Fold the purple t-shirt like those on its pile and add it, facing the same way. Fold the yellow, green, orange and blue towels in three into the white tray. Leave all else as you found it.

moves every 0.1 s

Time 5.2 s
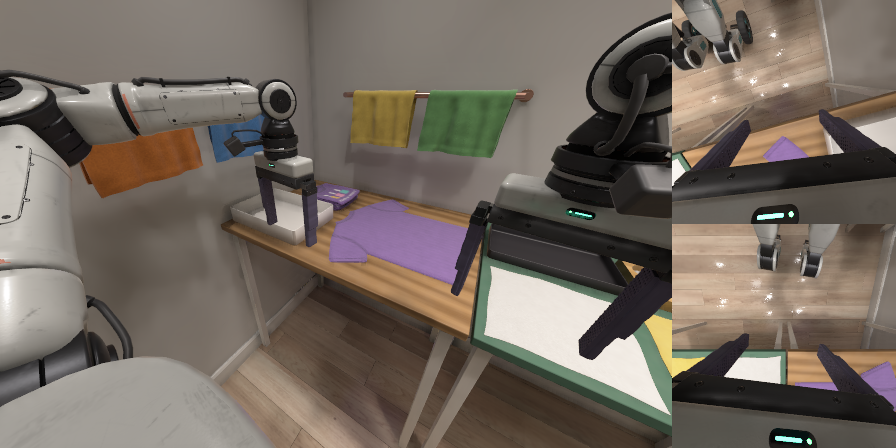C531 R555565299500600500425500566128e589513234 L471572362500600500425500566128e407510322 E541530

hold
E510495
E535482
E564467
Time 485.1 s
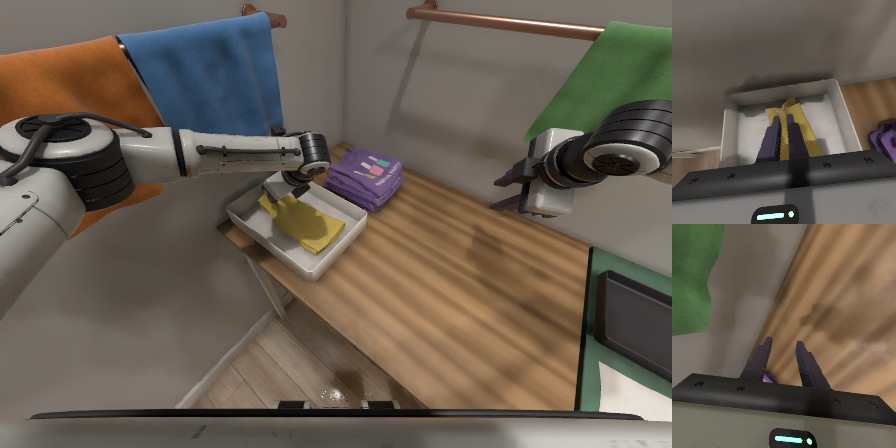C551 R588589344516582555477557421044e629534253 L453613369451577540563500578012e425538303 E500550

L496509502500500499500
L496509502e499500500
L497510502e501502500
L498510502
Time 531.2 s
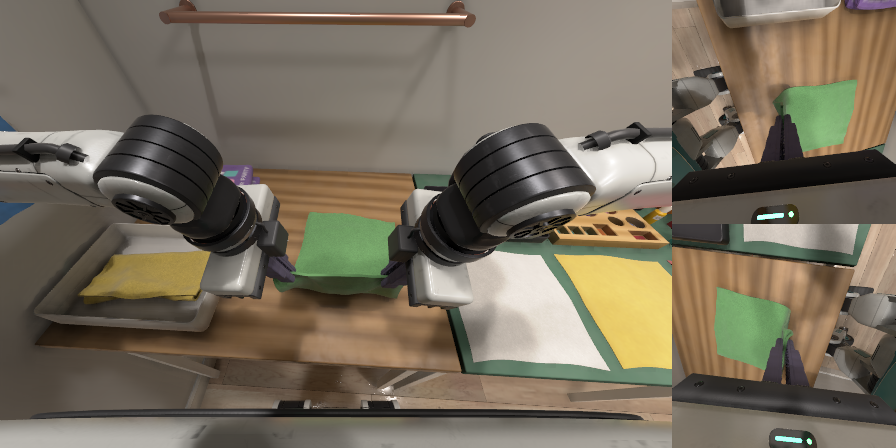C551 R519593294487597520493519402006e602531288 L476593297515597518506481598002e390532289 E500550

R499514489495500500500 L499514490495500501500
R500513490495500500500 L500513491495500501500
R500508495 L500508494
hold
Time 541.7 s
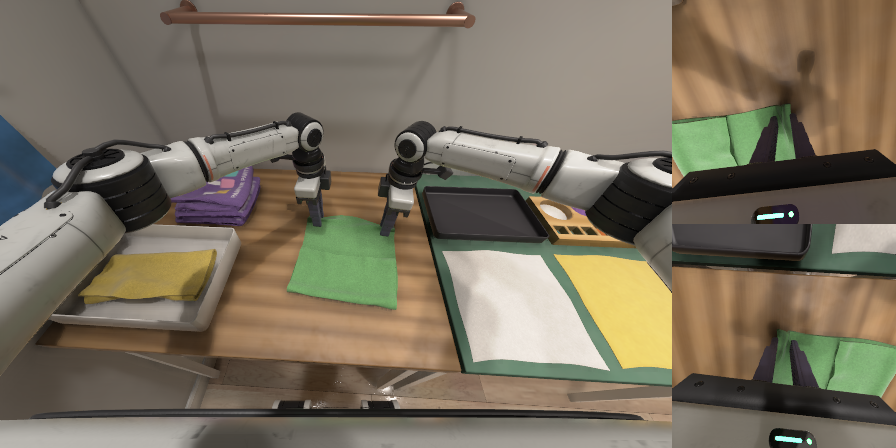C550 R531625349495600501485500401020e587547296 L484625358505600500515499599019e430548303 E500550

R500505496
R500505497499500500495 L499505497499500500496
R500505497 L499505496
R500505497500500499496 L499505497500500500496
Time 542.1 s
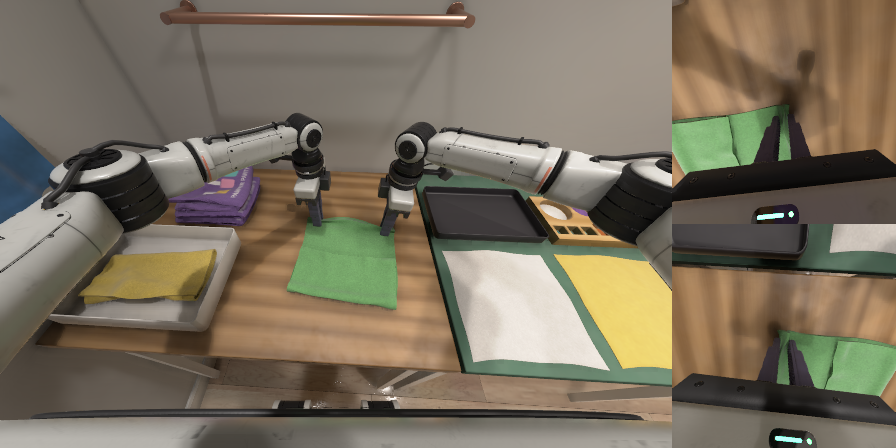C550 R530625348495600501485500401012e588547296 L484625357505600500515499599012e429548303 E500550

R500505496 L499505496
R500505497499500500497 L499505497499500500497
R500505496 L499505497
R500505497499500500497 L499505497499500500497
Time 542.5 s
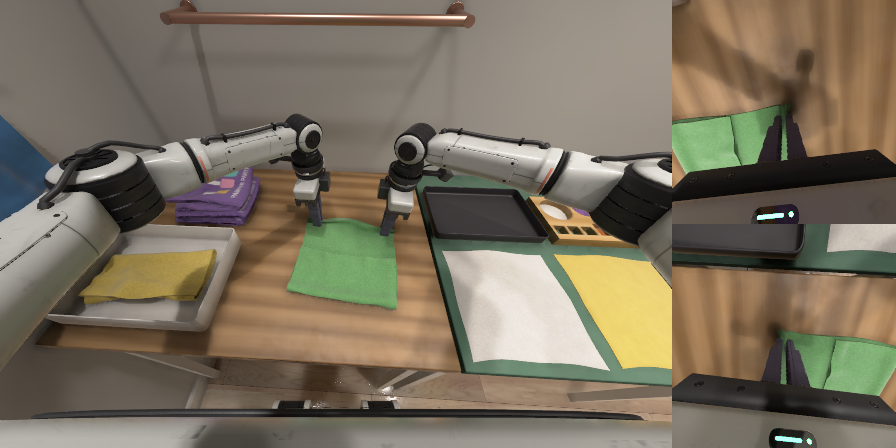C550 R530625347495600501484501401005e588547296 L484625356505600500515499599005e428548303 E500550

R500505496 L499505496
R500506496 L499505496
R501506496 L499505496
R501505496
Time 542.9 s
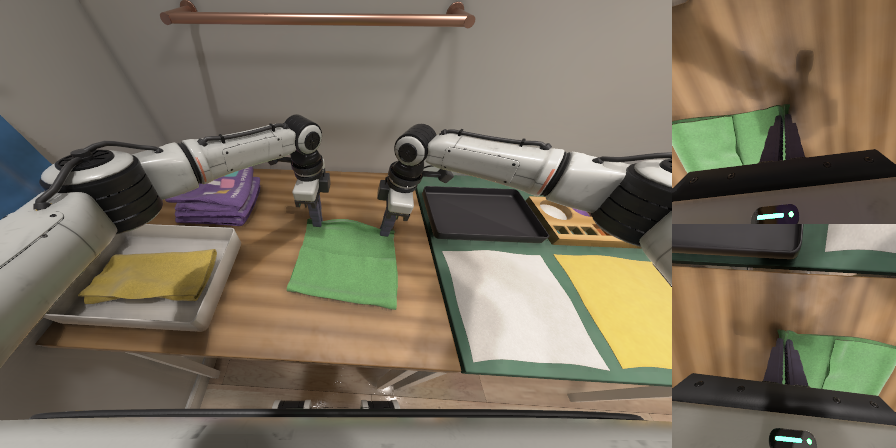C550 R530625346495600502484501401005e589547296 L484625355505600500515499599005e427548303 E500550

R501506497499499500490 L499505497499500500490
hold
hold
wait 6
R500500495500500500500 L499500496500500500500
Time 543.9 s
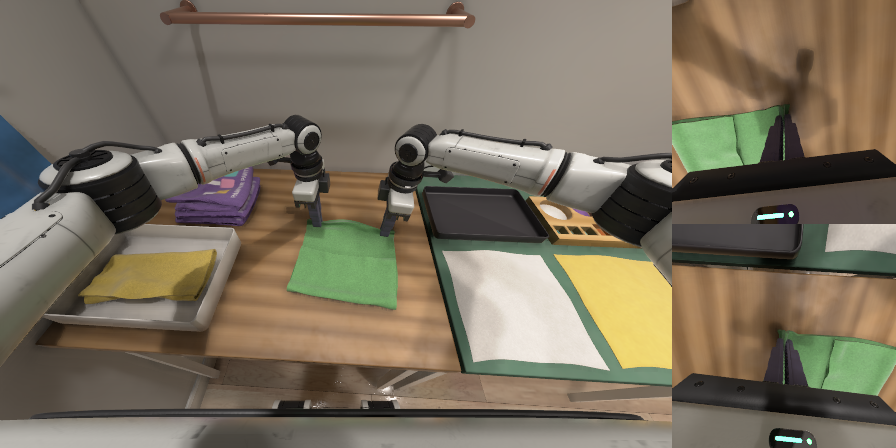C550 R530625346495600502485501401004e589547295 L484625355506600500515499599004e427548303 E500550

R500494493502500500500 L499494494502500500500
R500489493503500500500 L499489493503499499500
R499486493503500500500 L499486493503499499500
R499486492504500500500 L499486492504500499500
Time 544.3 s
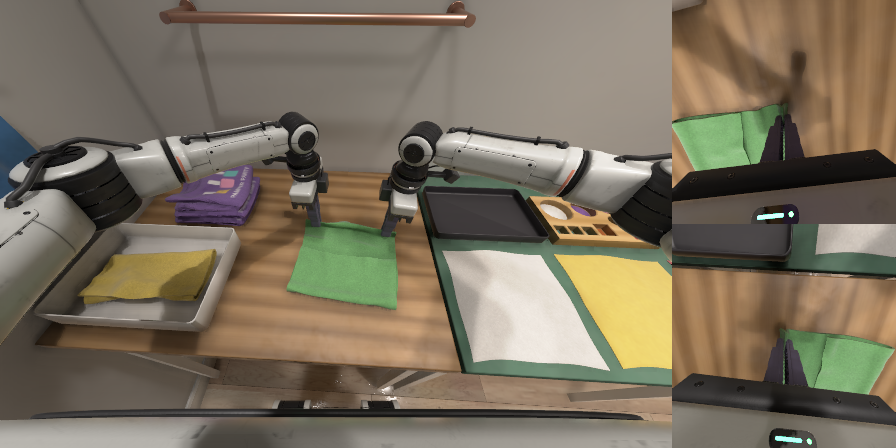C551 R530621343495600506485505401004e593545294 L483621352506600504514495599004e421546302 E500550

R499487490504500500500 L499487490504500499500
R498487487504500500500 L498487488504500498500
R498488486504500499500 L498487487504500498500
R498489485504500500500 L498488485504500499500
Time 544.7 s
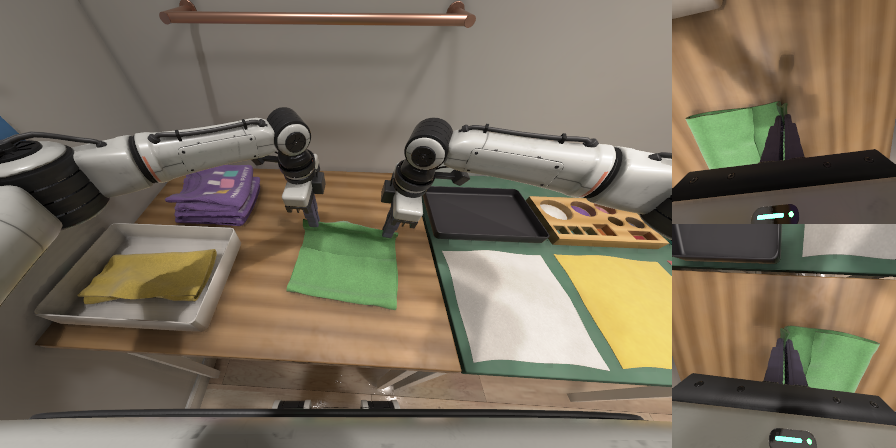C551 R529615337495599512485512402004e597542291 L483615347509599511514488598004e412543300 E500550

R498490484504500500500 L498490484504500499500
R498490482504499500500 L498491482505500499500
R497491481505499500500 L497492481505500499500e484492494
R497494480505500500500 L497494481504501498500
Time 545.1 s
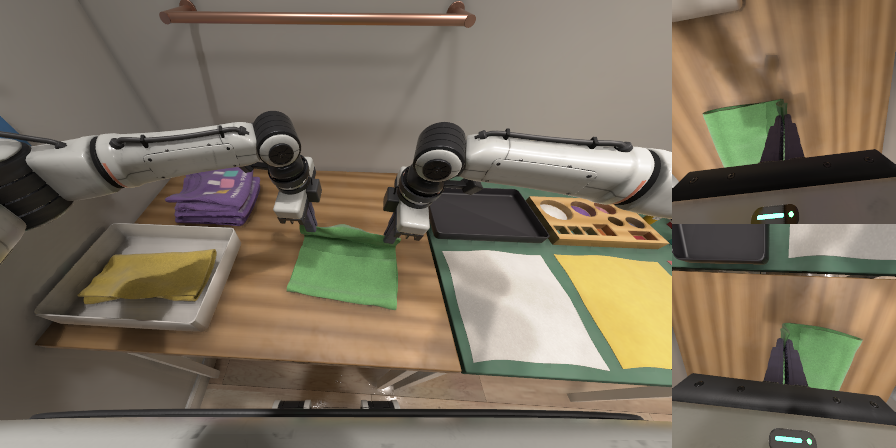C551 R528611330495598520486519403004e601541289 L482611339510598519514480597004e405541298 E500550

R498497480504500500500e506495496 L498497481504501498500
R497499480504500500500 L498500480505500499500
R497501479505500500500 L497501479505500499500
R497502480505500500500 L497502479505500499500
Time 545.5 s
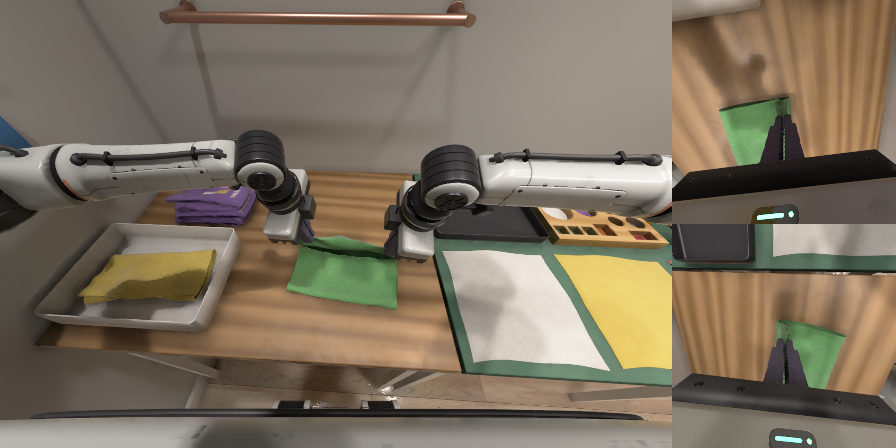C551 R527610320495596527485526405004e604540287 L480610330513596526514472595004e399541294 E500550

R497503481505500500500 L497503481505500499500
R498505481505499499500 L497505483505500498500
R498508482505499499500 L498508483505501498500
R497510484504500500500 L498510484505501499500
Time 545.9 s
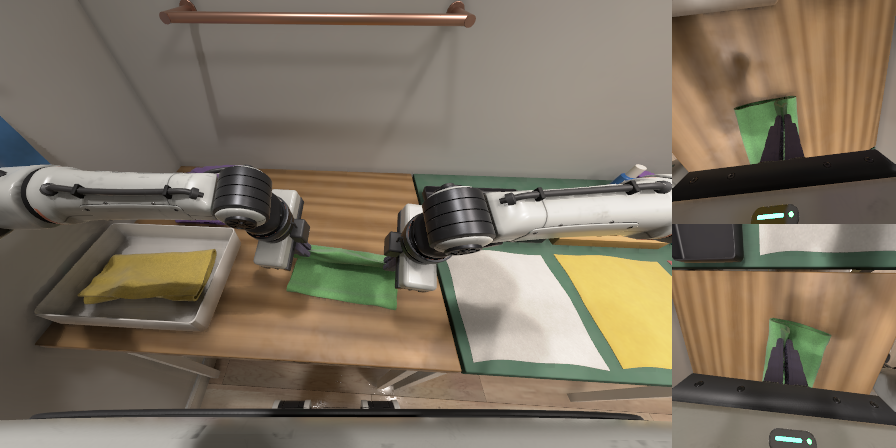C551 R526612312495594534486533407004e604542287 L479612322516593533514464592004e394543292 E500550

R498511487504500500500 L498511487505500499500
R499511489505500500500 L498511489504500499500
R499512491505500500500 L499512491505500499500
R499513492505499500500 L499513493505500499500
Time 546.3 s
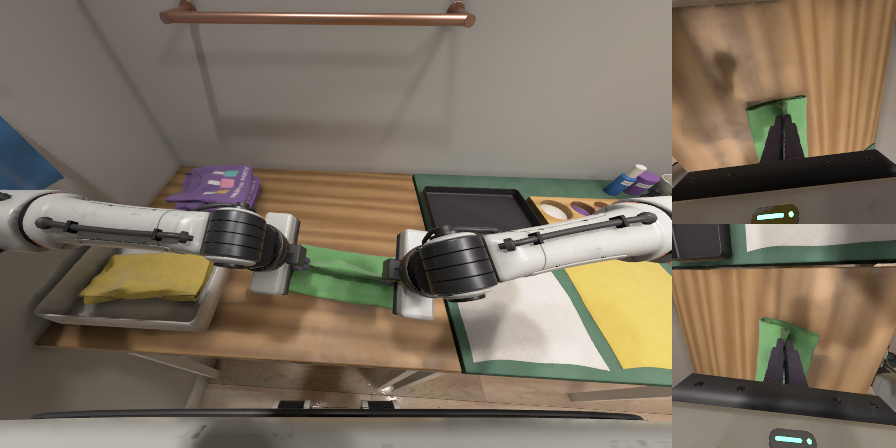C551 R525617307495591541486540409004e603547287 L478617316517590540513457590004e392547290 E500550

R499512494504499500500 L499512494504501499500
R499507496 L500507496
R500502499501500500500 L500502499501500499500
hold
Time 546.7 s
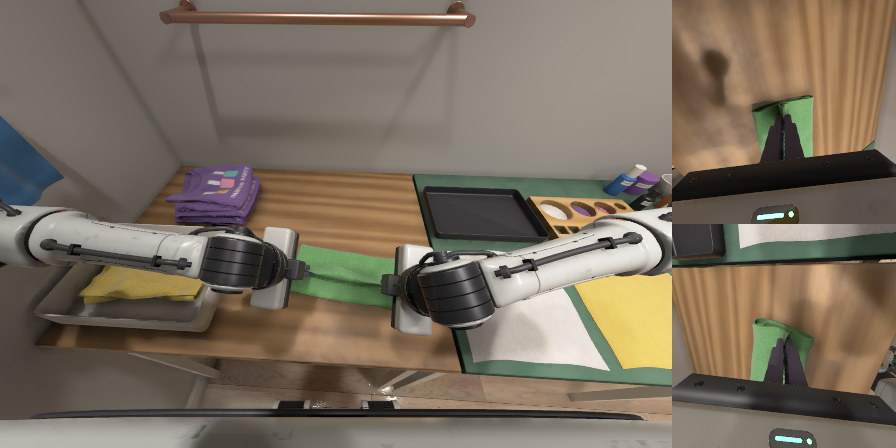C551 R524620305494590544487543411004e602550287 L478620315519588543513454588004e391550288 E500550

hold
hold
hold
R500499501500500500526 L500499501500500500526
R500498501500500500540 L500498501500500501540
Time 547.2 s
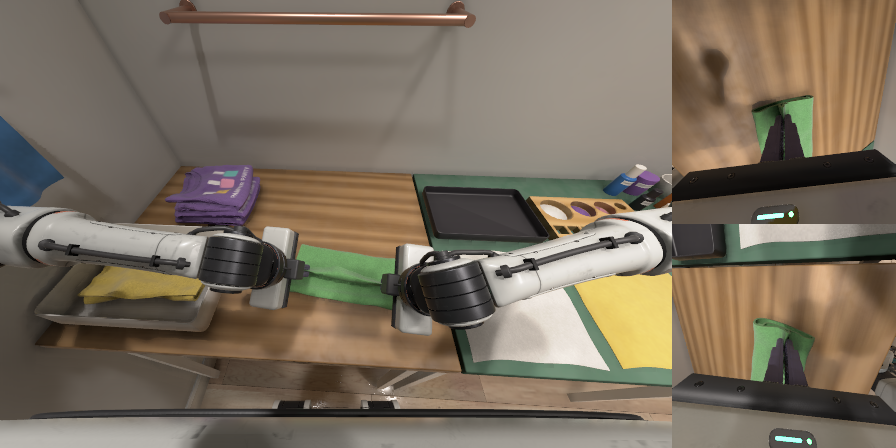C551 R524620305494590544487543411008e602550287 L478620315519588543513454588004e391550288 E500550

R501499501498500500540 L500499502498500501540
R501501502495500500533 L501501502495500501540
R500501502494501500500 L501501502494499501540
R500500502494501500500 L500500502493499502527
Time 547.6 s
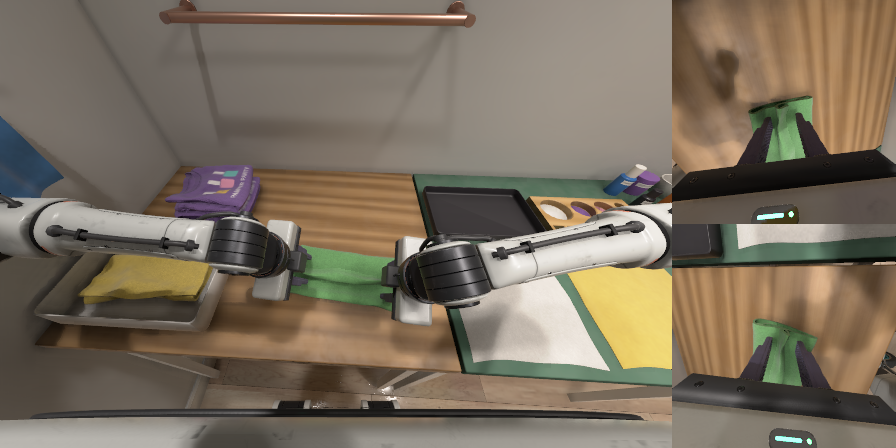C551 R525620306495593537486536408048e603548287 L478620316517592537513461591044e392549289 E500550

R500500501494500501500 L500499501492500502500
R500500501493500501500 L501499501492500501500
R500500500493500500500 L500500501492500502500e506492505
R500500500493500500500 L500500500492500502500
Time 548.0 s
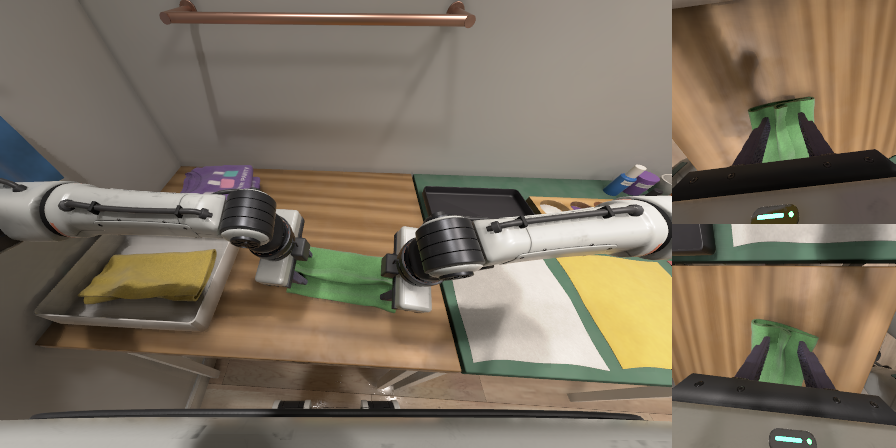C551 R525620306494596527486526405052e603547286 L478620316514596525514473595052e395546291 E500550

R499500497492500501500 L500501497491500501500
R499501495491500502497e502495499 L499502494491500501497
R499502492491500502500 L499502492492500501500
R499502489492500501492 L499501490492500501492
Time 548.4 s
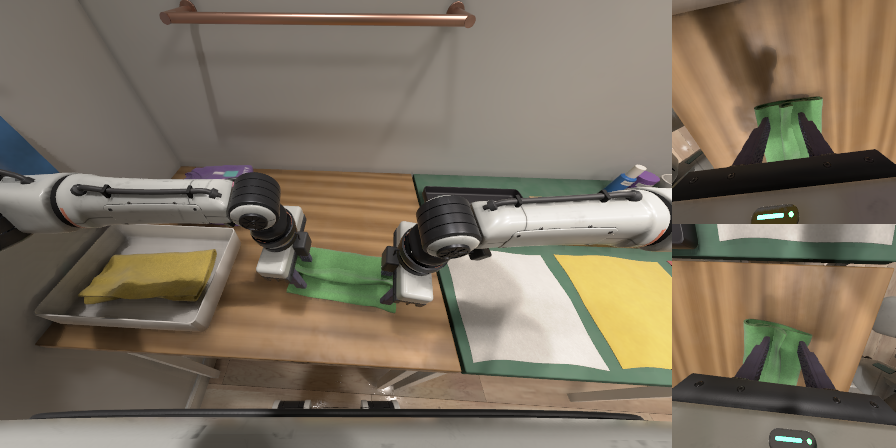C551 R524621303492599514485513402052e604545286 L478621313512599512515487598044e396546293 E500550

R498501486493500501500 L498501486493500501500
R497501483494500501495 L497501483494500501495
R497500482495500501500 L497500482495500501500
R497500482496500500495 L497500482495500501495
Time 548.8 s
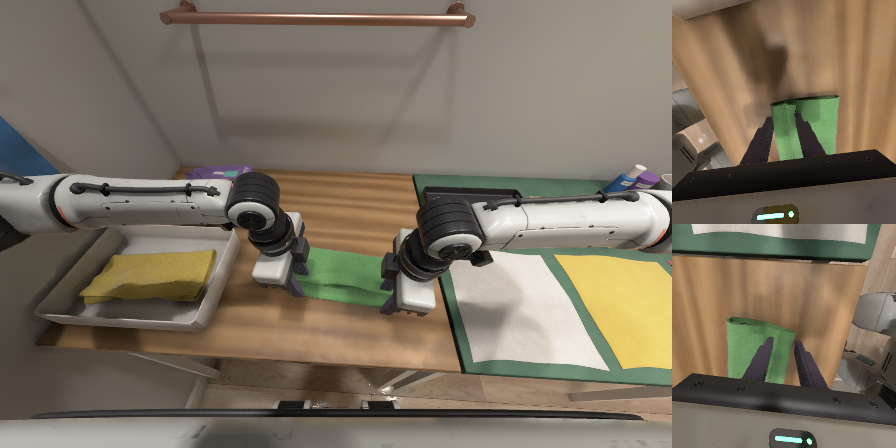C551 R523621296490599506485505401035e604546286 L477621306511599503515496599034e396546292 E500550

R498500482496500500496 L497500482496500501496
R498500483496500501500 L498500484497500501500
R499500489 L499499488497500500500
R499498493498500500500 L499498493
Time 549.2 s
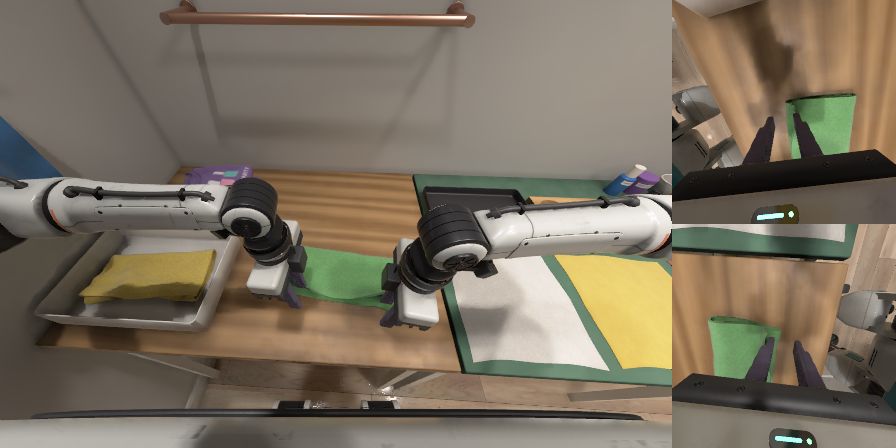C551 R522621290490599502485500401036e604547286 L476620300510599498515500599035e395546292 E500550

R499494496 L499495496499500500500
R499491498 L500491498
R500488499 L500488499
R500485499 L500486499
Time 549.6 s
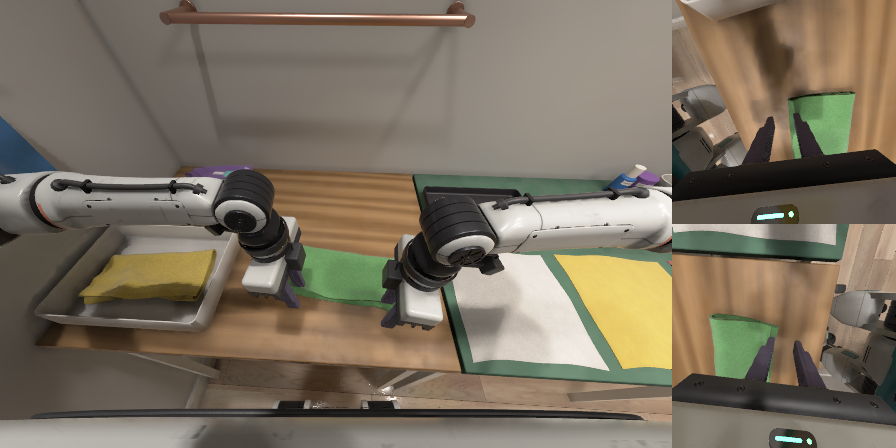C551 R522616289490599501485499401036e604545286 L476616299510599498515501599035e395545292 E500550

R500484500 L500484499
R500486500 L500485500
R500492500 L500491500
hold
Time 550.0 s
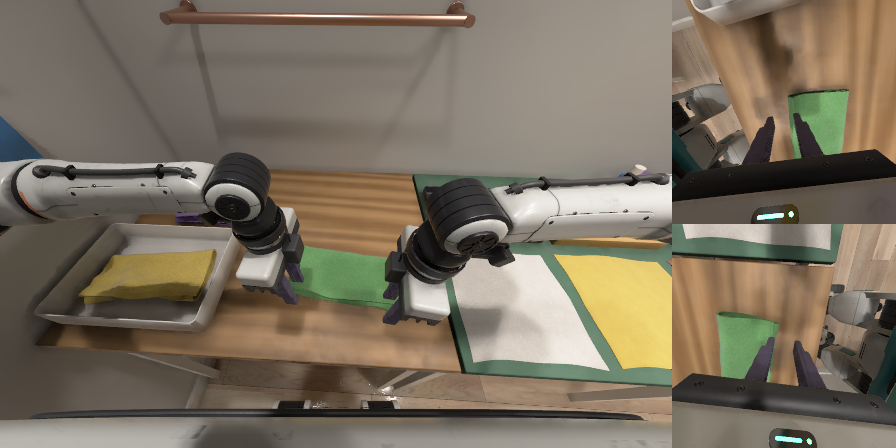C551 R522611289490599501485499401036e604542287 L476611298510599498515501599035e394542292 E500550

hold
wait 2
R507496507502500499500 L500500503
R515492514504501499500 L500499506500500500503
R518490517505501499500 L500498506e502496501
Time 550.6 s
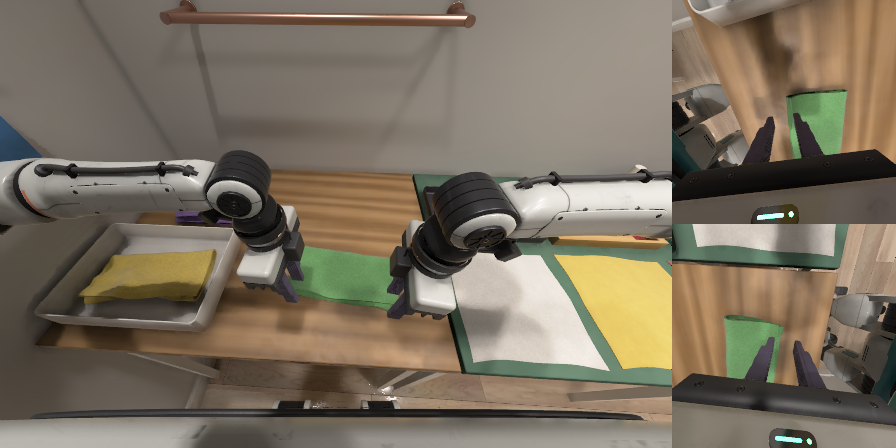C551 R525610292491600504484502401036e607541285 L476611300510599498515501599035e395542292 E500550

R520490518505501498500 L500498507500501501506e502494502
R521490520505501497500 L500499508
R522490521506501497503 L500499508500500500504
R523490522507501498500 L500499508500500500500
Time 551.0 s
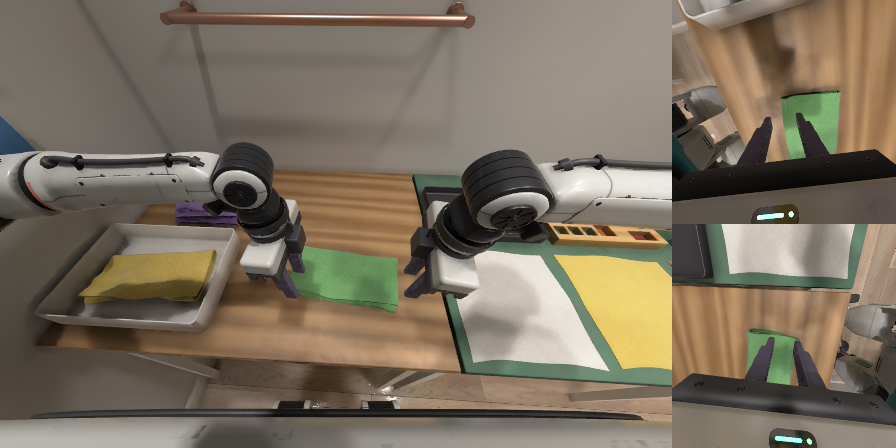C551 R534605301494599512483511402036e612538279 L476610303509600497516501599044e396541293 E500550

R524490522507501498504 L500499508500500501504
R525489523506501497500 L500499508
R526489524506501497505e512492485 L500500508
R527490524507502497500 L500500508501501500500
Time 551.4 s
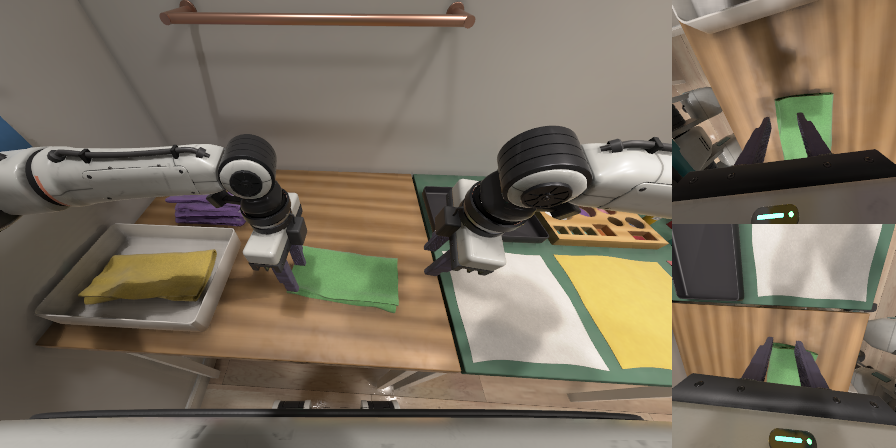C551 R546600311498598522483521404041e618535272 L476610307509600497516501599048e397540293 E500550

R527490524508502497500 L500500509
R527491524508502497500 L501500509500500501500
R528491525508502497500 L501501508500500501503
R528491525508503497500 L500502508
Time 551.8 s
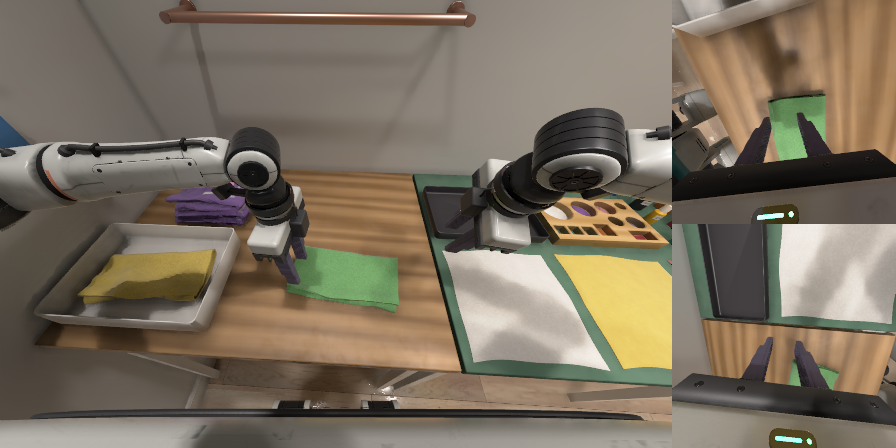C551 R558596322503594533481533407041e623534265 L476610310508600498516501599048e398540294 E500550

R527492523507503497503 L500502508500500500504
R526492523507502497500 L501502507
R525493523507502497500 L501503507
R525493521507502497500 L501503507
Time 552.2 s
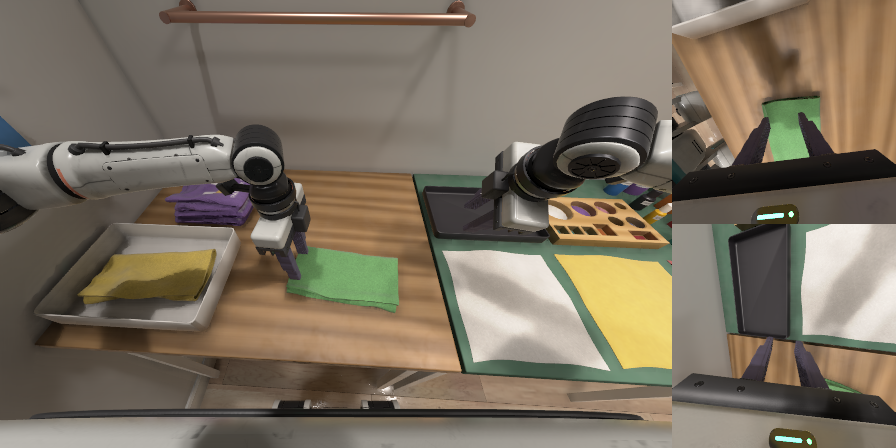C551 R569593331508591541479542412041e626534260 L477611313508600497516501599052e399541295 E500550

R524494520507502497500 L500503507
R524494520507503497500 L500503506501500501500
R522495519506502498500 L501503506501500501503
R520495517506502498500e503498493 L501503506
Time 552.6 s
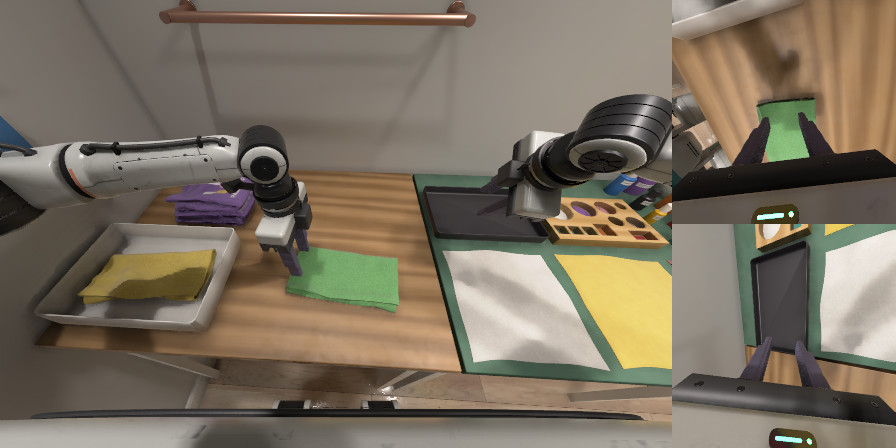C551 R581590341513585551478552418044e628535256 L477612317507600498516501599052e401541295 E500550

R518496514505502498500 L500503505
R511498509503501499500
hold
hold
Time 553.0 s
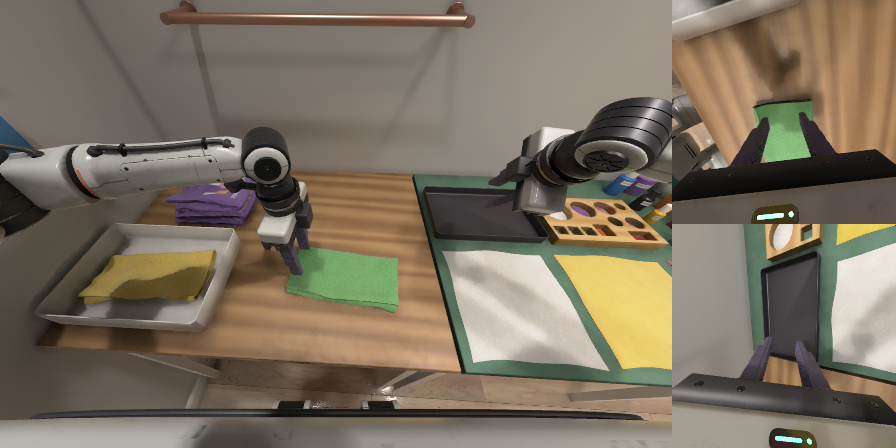C551 R586589345515582554478557421044e628535255 L477614318507600498516501599055e401542296 E500550

hold
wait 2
L501500501
R499500500 B500500502
R498500501 L501500500 B500500503
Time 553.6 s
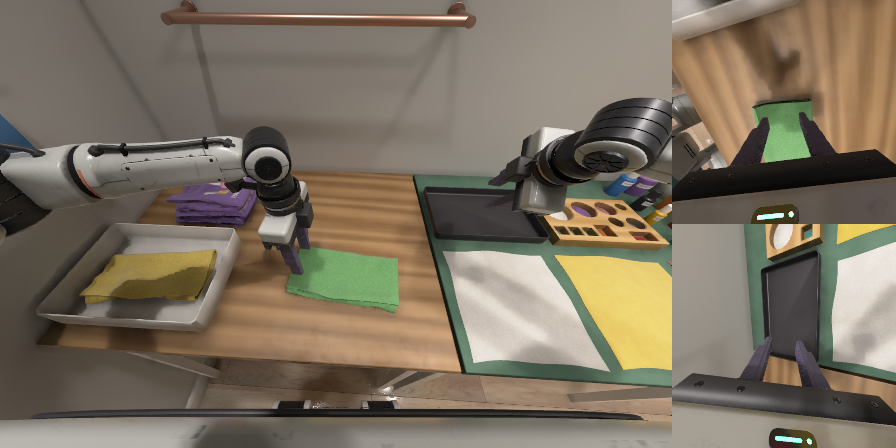C551 R585589345516582554478557421044e628535255 L477613318507600498516501599055e401542296 E500550

R497499502500499500500 L501500500 B500500505
R497500502 L503500500500501500500 B500500506
R497500502 L504500500 B500500508
R497500502500499500500 L504500501500501500500 B500500509
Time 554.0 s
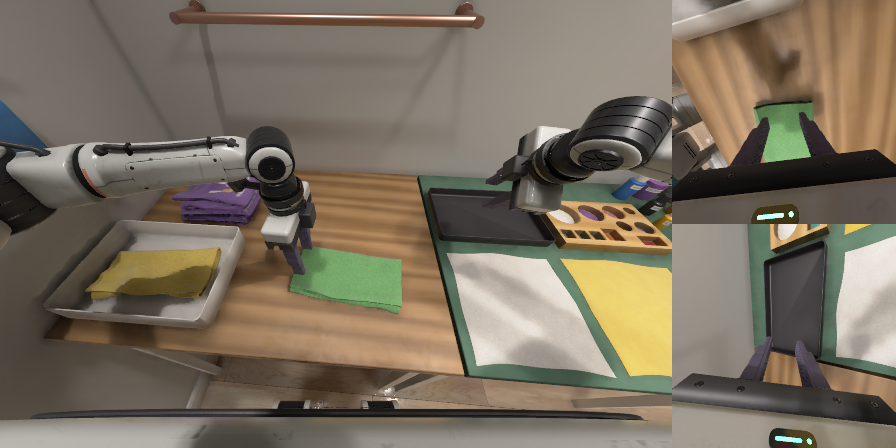C551 R584589346515582555478557420044e628535256 L479613318507600498517501598055e403542297 E500550

R497500502 L505500501500502500500 B500500511
R497500502 L507500501500502500500 B500500512
R497500502 L508500501500502500500 B500500513
R497500502500499500500 L509500502500502500500 B500500515
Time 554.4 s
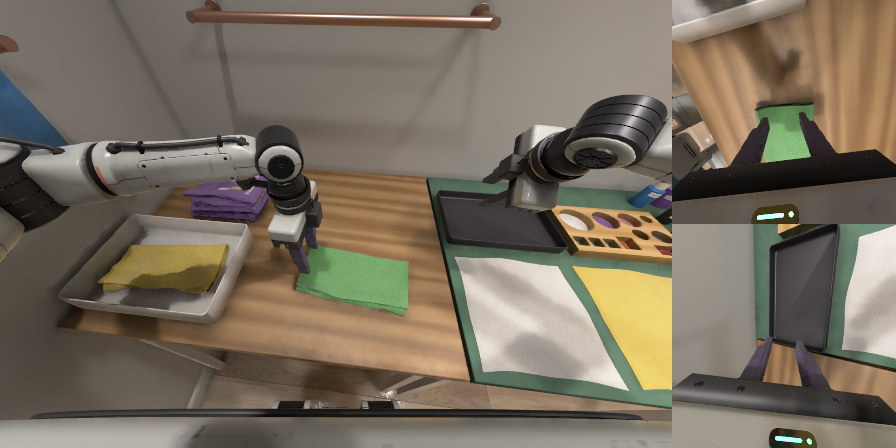C551 R583589347515582555479557420044e627535257 L482613319506600498521501598055e406542298 E500550

R497500502 L510500501500503500500 B500500516
R497500501 L510500501500503500500 B500500517
R498500501 L511500502500503500500 B500500518
R497500502500499500500 L513500501500503500500 B500500519
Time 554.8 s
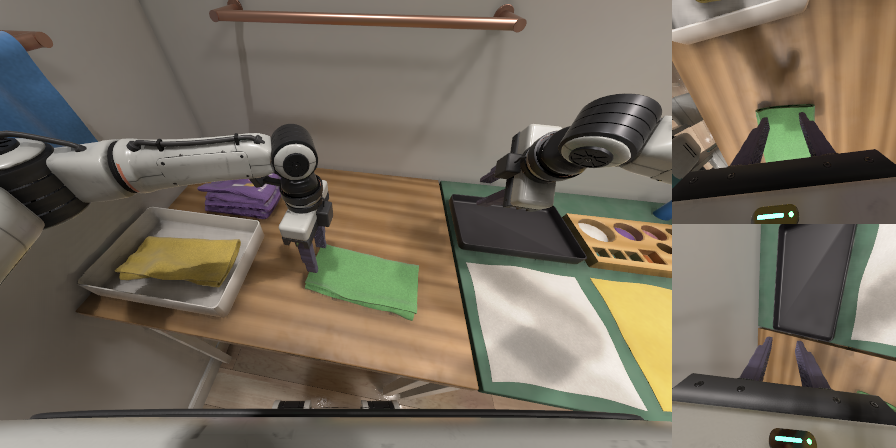C551 R582589347514582555480557420044e627535257 L487613319506600497525501597055e410542300 E500550

L513500501500504500500 B500500520
R498500501 L514500501500504500500 B500500521
R498500501 L515500501500504500500e513498504 B500500522
R498500501 L515500501500504500500e514497504 B500500522
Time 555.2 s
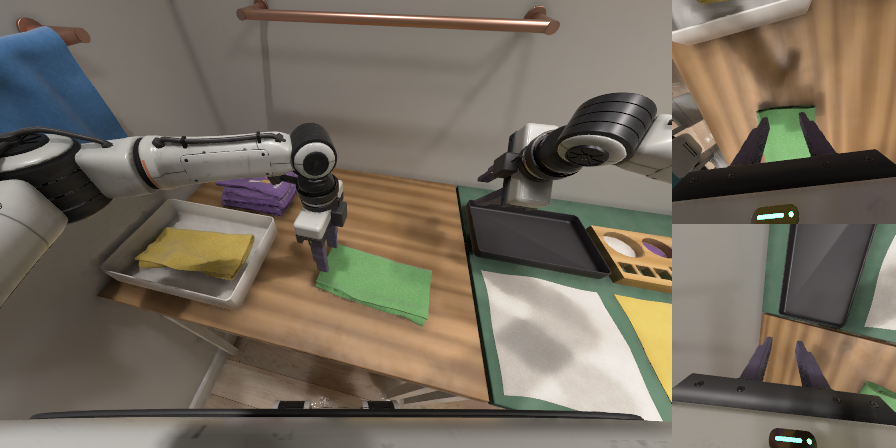C551 R581589348514583555480556420044e627535258 L493613320506600497531501595055e417542302 E500550

R499500501500499500500 L516500501500504500500e515497504 B500500523
L517500500500504499500e514501503 B500500523
R499500501 L517500500500505499500e515500503 B500500524
L516500499501505500500e517500503 B500500524
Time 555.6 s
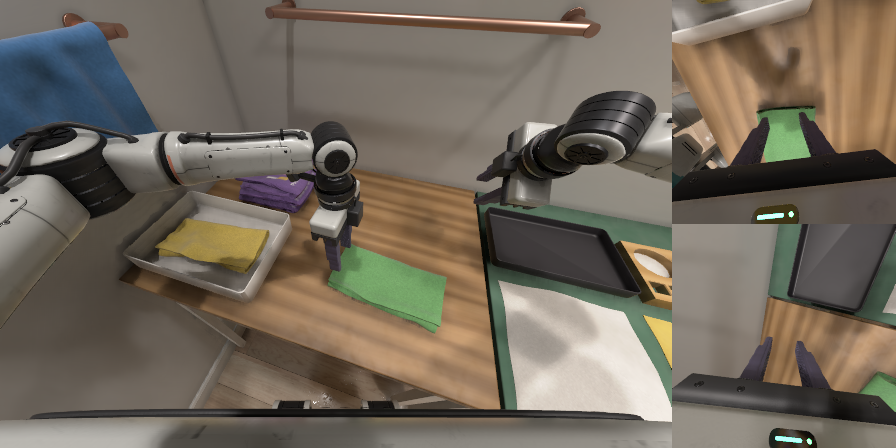C551 R580589348513583555481556420044e627535258 L500613320506600496538501593055e424541304 E500550

L517500499501504500500 B500500524
L518499499500504500500 B500500523
L518500498500505500500 B500500523
L517500498500505500500 B500500524
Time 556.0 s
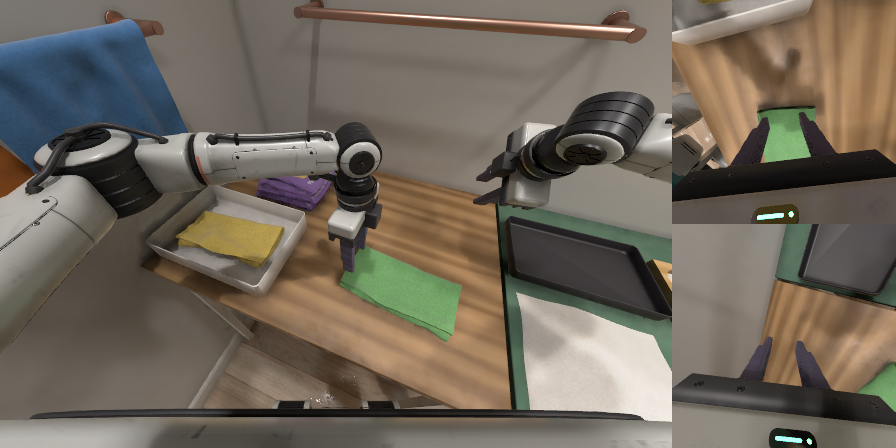C551 R580589348513583555481556420044e626535259 L508613319505600496544501590055e432542304 E500550

L517500498500505500500 B500500524
L517500498500505499500 B500500523
R501500499 L517500497500504499500 B500500522
R502500499 L517500497500504500500 B500500521
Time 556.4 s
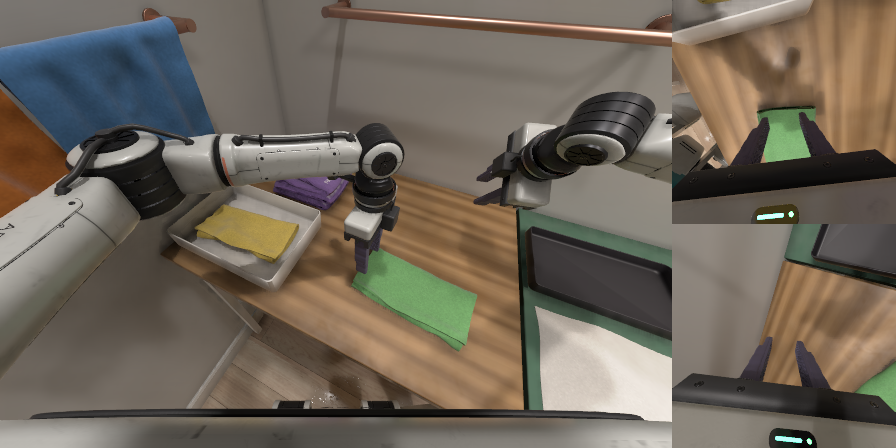C551 R580589348513583555481556420044e627535259 L516613318505600495551501586055e439543304 E500550

R502500499 L516500497500505500500 B500500520
R502500499500501500500 L515500497501504500500 B500500520
L515500497501504500500 B500500519
R501500499 L514500497500504500500 B500500518
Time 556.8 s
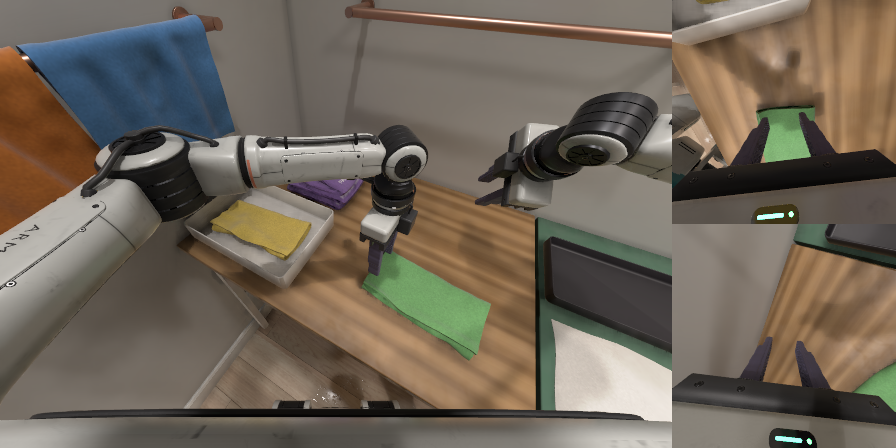C551 R581589348514583555481556420044e627535258 L523613316505600496556501583055e446543304 E500550

R502500499 L513500496500504500500 B500500517
R502500499 L513500496500503500500 B500500516
R502500499 L512500496500503500500e512497498 B500500515
R503500498500501500500 L511500497500503499500e511497499 B500500513
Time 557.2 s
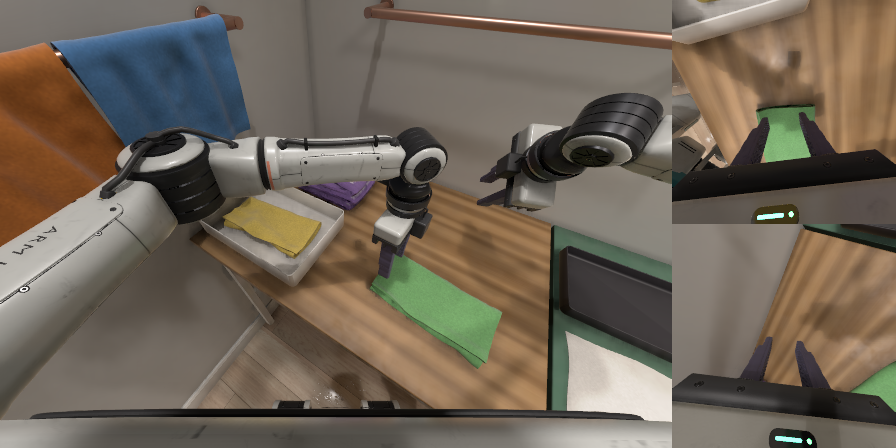C551 R582589347514583555480556420044e627535258 L528613315504600495561501580055e452542302 E500550

R503500498e501499498 L511500497500503499500 B500500512
R503499498e501497497 L509500497500503500500 B500500510
R502500498 L509500497500503500500 B500500509
R503501498500501500500 L508501497500502500500 B500500508
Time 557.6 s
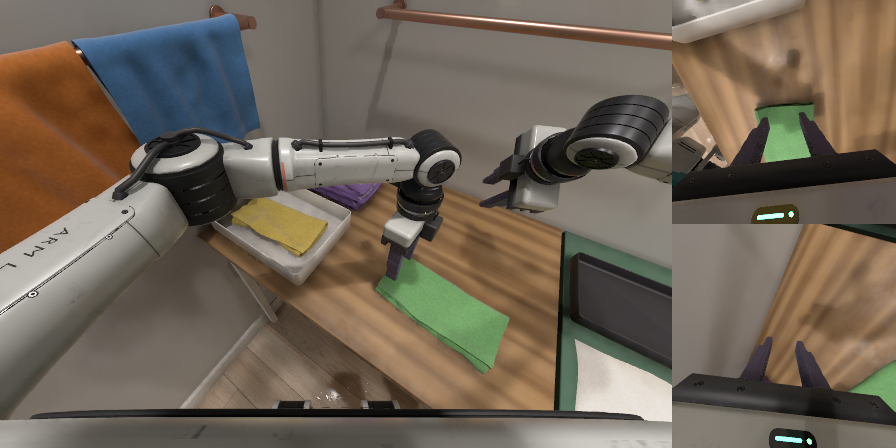C551 R583589346514583555480556420044e627535257 L532613313504600494564501577055e456542301 E500550

R503499499 L506499498 B500500506
R503499498 L505499498501501500500 B500500504
R503500497500501500500 L504500499501502500500 B500500503
R503500498 L503500499
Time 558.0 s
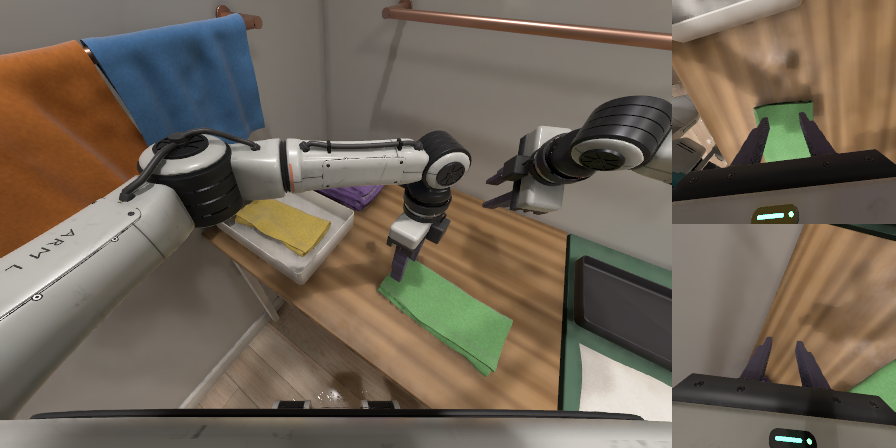C551 R585589345515582554478557420044e628535256 L534613313504600495566501575055e458542301 E500550

R503500499 L503500499
R503500498
R502500498500501500500 L501500499
hold
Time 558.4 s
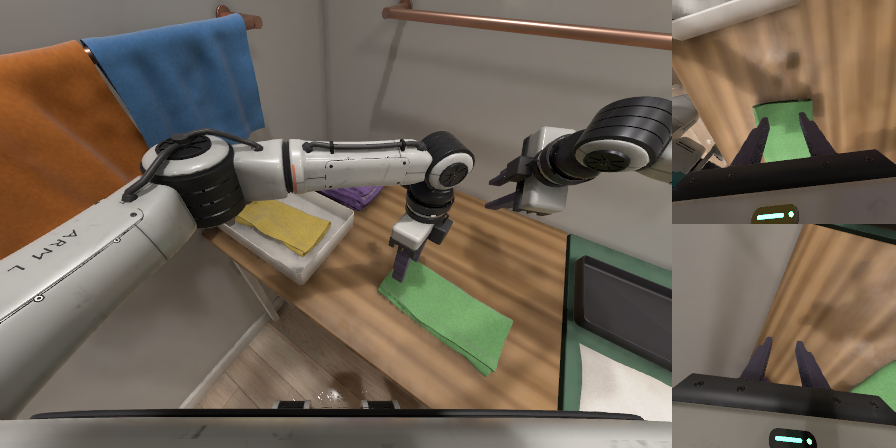C551 R586589345516582554478557421044e628535255 L535613312504600495566501575055e459542300 E500550

hold
hold
L500504500
L500508500
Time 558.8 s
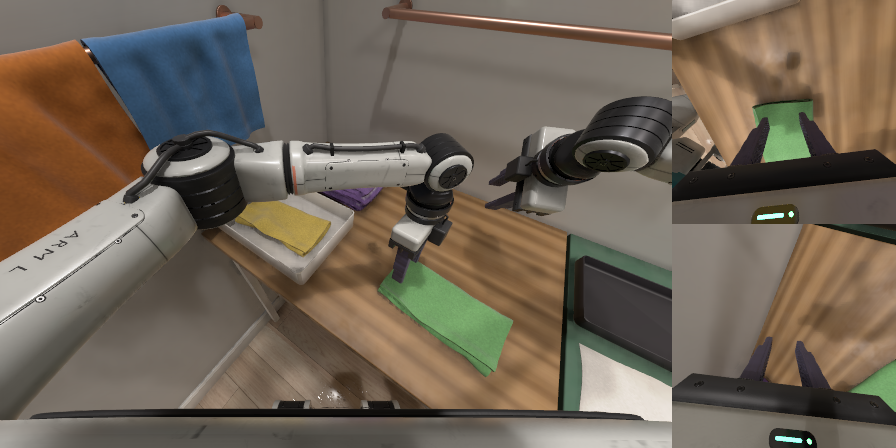C551 R586589345516583554478557421044e628535255 L535615312504600495566501575055e459542300 E500550

L500511500
L500512500
L500512500
L500511500500501499500
